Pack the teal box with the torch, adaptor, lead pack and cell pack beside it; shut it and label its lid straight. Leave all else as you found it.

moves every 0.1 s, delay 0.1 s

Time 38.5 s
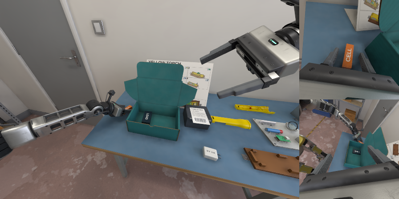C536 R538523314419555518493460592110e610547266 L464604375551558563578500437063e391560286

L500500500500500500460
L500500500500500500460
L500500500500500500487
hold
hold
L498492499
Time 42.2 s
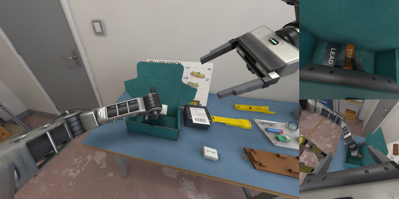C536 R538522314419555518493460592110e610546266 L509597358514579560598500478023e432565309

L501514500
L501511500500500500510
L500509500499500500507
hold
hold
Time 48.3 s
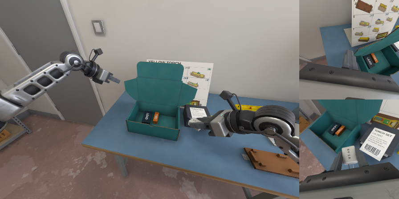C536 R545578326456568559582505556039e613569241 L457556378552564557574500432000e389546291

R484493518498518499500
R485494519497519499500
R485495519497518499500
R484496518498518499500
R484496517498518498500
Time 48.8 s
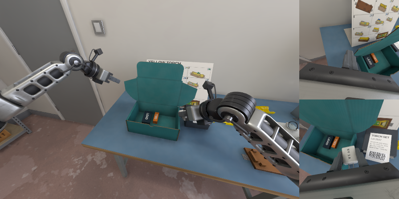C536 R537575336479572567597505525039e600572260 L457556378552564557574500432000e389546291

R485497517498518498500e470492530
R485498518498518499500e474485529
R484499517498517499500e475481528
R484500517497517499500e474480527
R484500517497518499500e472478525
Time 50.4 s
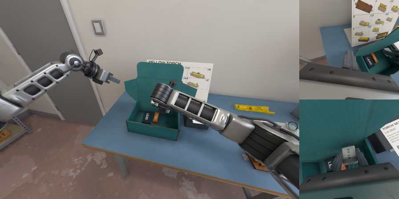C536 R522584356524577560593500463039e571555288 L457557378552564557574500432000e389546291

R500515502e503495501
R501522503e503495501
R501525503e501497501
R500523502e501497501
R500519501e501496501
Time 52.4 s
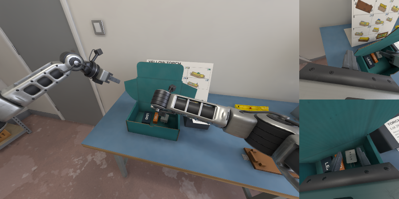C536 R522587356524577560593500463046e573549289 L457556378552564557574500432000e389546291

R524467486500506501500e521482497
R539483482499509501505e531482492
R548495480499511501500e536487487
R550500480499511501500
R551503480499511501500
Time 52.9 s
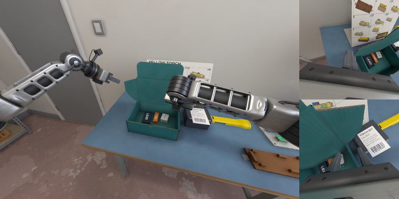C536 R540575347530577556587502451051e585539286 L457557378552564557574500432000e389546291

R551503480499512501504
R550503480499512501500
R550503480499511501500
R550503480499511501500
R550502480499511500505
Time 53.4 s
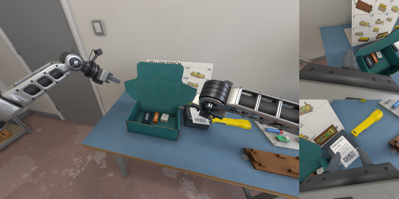C536 R567576336539579547575503434055e604541273 L457557378552564557574500432000e389546291

R549503480499512500500
R549503480499512501500
R550502481499511501500
R550502480499511501504e521493465
R549502480499511501500
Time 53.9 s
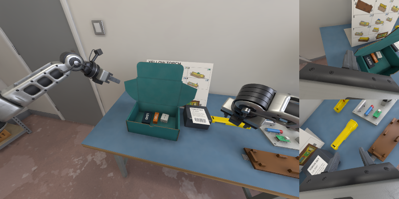C536 R594578325547580537559503419064e618540256 L457557378552564557574500432000e389546291

R549502480499511501500
R549502480499511501500
R549502479499511501505
R549502480500511501500
R549502480500511501500
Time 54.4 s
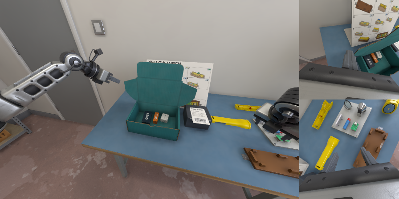C536 R621579314552582526541503409069e626537238 L457556378552564557574500432000e389546291

R549502480499512501500
R549502480499512500504
R549502480499511500500
R549502479499511501500
R548502479500511501500
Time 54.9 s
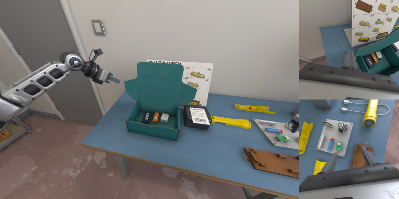C536 R648580303554583513521502402073e628536225 L457556378552564557574500432000e389546291

R548502480500511501505
R548502480499511501500
R548502479499511501500
R548502479500511500500
R548502480500511500504e501496506
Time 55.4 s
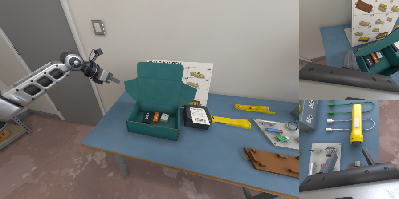C536 R674581292554584501500501400078e628535221 L457556378552564557574500432000e389546291

R546502482499510500500e499498510
R542500483499509500500
R531501487500507501500
R521500492500505500500
R510500497
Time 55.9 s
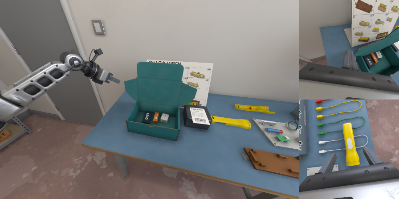C536 R694582283552585491484500401082e628535226 L457556378552564557574500432000e389546291

hold
hold
R500500500
hold
R501504500500501500500
R504511499
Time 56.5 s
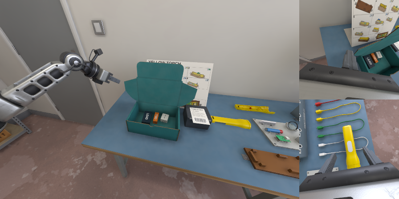C536 R697582282552585490482500402082e628535228 L457556378552564557574500432000e389546291

R506518499500501500500
R508523498
R508524498500501500500
R507522498
R507519499
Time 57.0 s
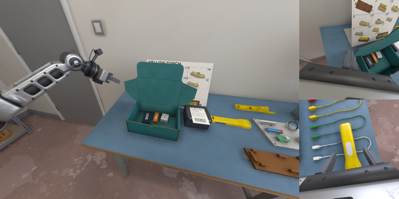C536 R701593281552585489480500402082e627538231 L457556378552564557574500432000e389546291

R507518499
R506516499
R505513499
R503508499
hold
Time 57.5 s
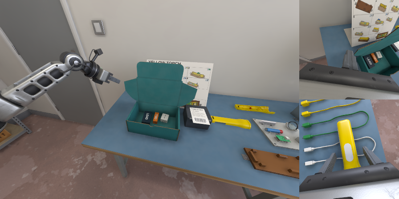C536 R704601281552585489480500402082e625542236 L457556378552564557574500432000e389546291

R501501499
R501500500500500500460
R500500500500500500460
R499500500500500500460
R500500500500500500484
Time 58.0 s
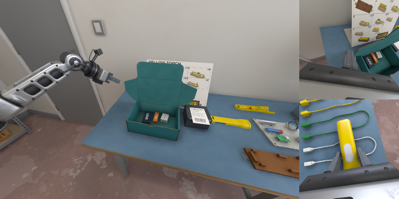C536 R704602280552585489480500402043e625542237 L457556378552564557574500432000e389546291

R500500500
hold
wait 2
R499490500
R497479501
R495468501500499500500
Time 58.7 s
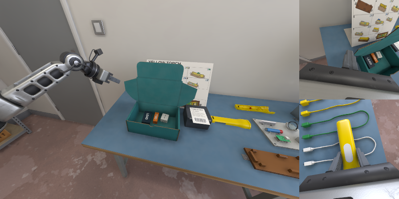C536 R704601281552585489480500402043e625541236 L457556378552564557574500432000e389546291

R490464503500497500500
R481468507500492500500
R473476511500486500500
R468483512500483500500
R466487512500482501500
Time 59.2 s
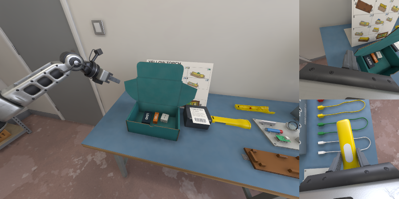C536 R696584284553585496492500400043e628535225 L457556378552564557574500432000e389546291

R465489513500481501500
R465490513500481500500
R465490513500481500500
R465489513500481501500
R465490513500482501500
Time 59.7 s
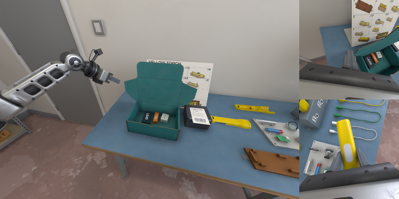C536 R679579289552584512523500403043e628532213 L457556378552564557574500432000e389546291

R465490513500482500500
R464491513500481500500
R465491512500482500500
R465492511500482501500
R464492511500481501500
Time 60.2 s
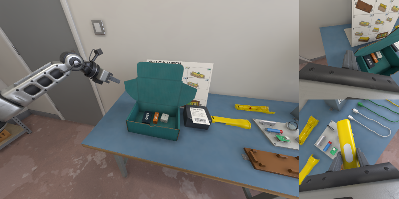C536 R658573297544585530558500418043e628530209 L457556378552564557574500432000e389546291

R464492511501481500500
R464492511501482500500
R464493511500482500500
R463493511500482500500
R463494511500482500500
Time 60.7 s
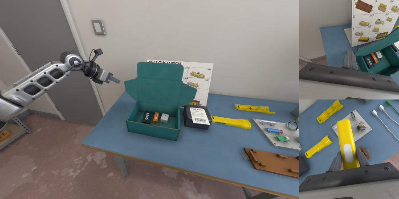C536 R641569302532585543580500440043e627530207 L457556378552564557574500432000e389546291

R464494510500481501500
R464493510500481501500
R463493510500482500500
R463494510500482500500
R463493509500482500500
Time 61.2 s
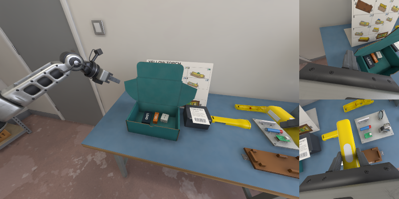C536 R618565309513585551597500474043e628531211 L457556378552564557574500432000e389546291

R463493509500482500500e501499514 Le500501500
R462494510500481500500
R462494510500481500500
R461496509499482500500
R460496510499482500500
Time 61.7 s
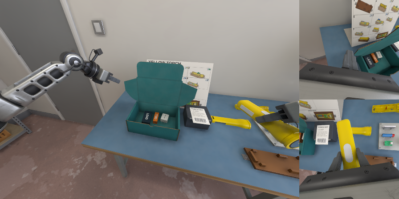C536 R598562314495585553600500509043e628531220 L457556378552564557574500432000e390546291

R459497510499482501500
R458498510499482501500
R457499511499482500500
R456499511499482500500e491500536
R455500511498482500500e488499538
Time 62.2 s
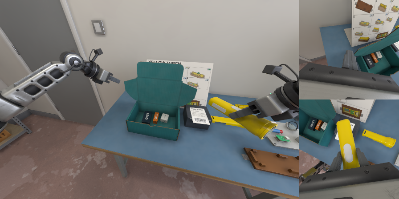C536 R575561319478586546591501542043e626533236 L457556378552564557574500432000e389546291

R454501511498481500500e484500541
R453502511498481500500e482501540
R453503512498482499500
R452503512497482499500
R451504512497482499500
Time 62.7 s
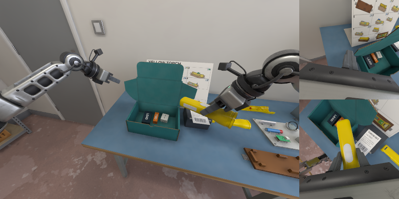C536 R553561325466588534573502569043e617533258 L457557378552564557574500432000e390546291

R451504512497483500500
R452504512497483500500
R452503512498482500500
R452503512498482499500
R454505512497483499500
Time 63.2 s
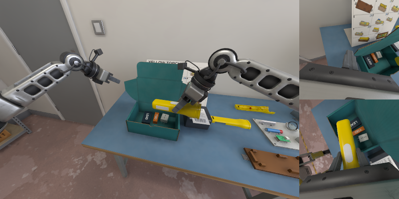C536 R526564332459590515546507589043e598534279 L457557378552564557574500432000e390546291

R460514513498485500500
R469523513499488500500
R483525511499493500500
R495520507
R501512503
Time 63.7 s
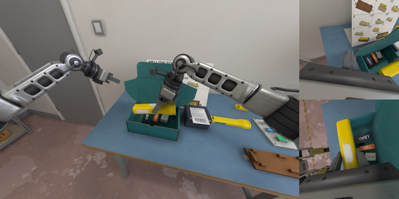C536 R505573339458591498519511598043e578536289 L457557378552564557574500432000e390546291

hold
hold
hold
R500509499
R500520498
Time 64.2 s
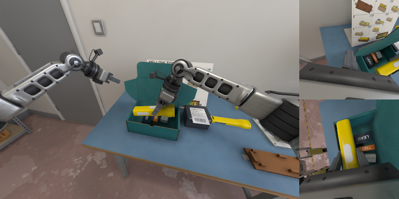C536 R505576339458591499519510598043e578538289 L457557378552564557574500432000e390546291

R499529497500499500500
R499532496
R499531496
R500527497
R500522497
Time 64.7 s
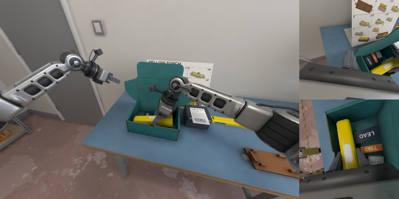C536 R504591338458591498518510598043e578545288 L457557378552564557574500432000e390546291

R500519498
R500516498
R500513499500500499510
R501509499500500498506
R499503499500500499500
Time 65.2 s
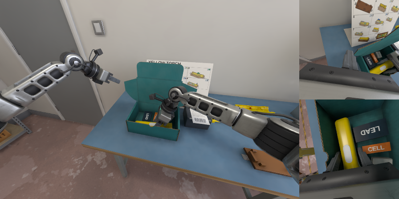C536 R504600337457590498518510598053e579550287 L457556378552564557574500432000e389546291

hold
R500500500
hold
hold
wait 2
R500490501
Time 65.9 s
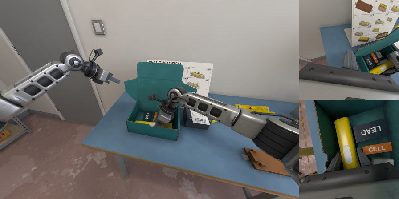C536 R504601337458591498518510598049e578550287 L457557378552564557574500432000e389546291

R501478502
R501465503
R501456503500500500496
R503450503500502501500
R507450503501504501486
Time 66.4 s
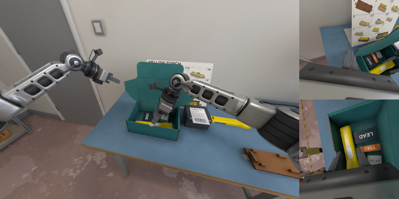C536 R504585338458591499519510598045e579544288 L457557378552564557574500432000e390546291

R516462505503509502500
R522476506505514504487
R527486507506517505500
R528489507506517505491
R528492507506517504500
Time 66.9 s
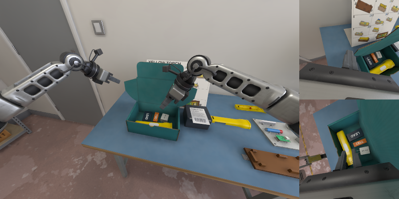C536 R513569341454588514537505593018e589537284 L457557378552564557574500432000e389546291

R529492507506516504492
R530492508506516504500
R531492509506517504500
R532492509506517505500
R533492509506517505500
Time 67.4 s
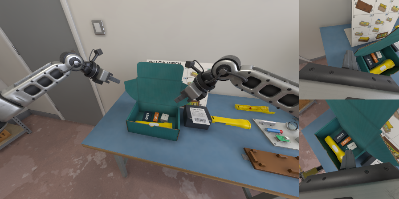C536 R530565345456581538564499577000e603537274 L457557378552564557574500432000e389546291

R534493510506517504500
R534493510506516504500
R535493510506516504500
R535492510506517504500
R533492509506516504500e511496485
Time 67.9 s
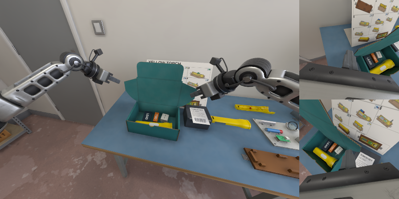C536 R550560351466571561587498550000e613538264 L457557378552564557574500432000e389546291

R530493508505515504500e509498487
R524495507504512503500e507500489
R517497504503508502500e504501493
R508498502
hold
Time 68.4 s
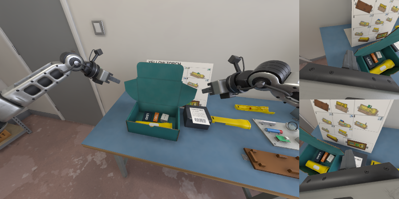C536 R563557354477564573595500530000e617538257 L457557378552564557574500432000e389546291

R500500500
hold
R500501501 L501501501
R497505508 L506505505
R493510514500501500500 L512510510
R489514516501501500500 L516514512
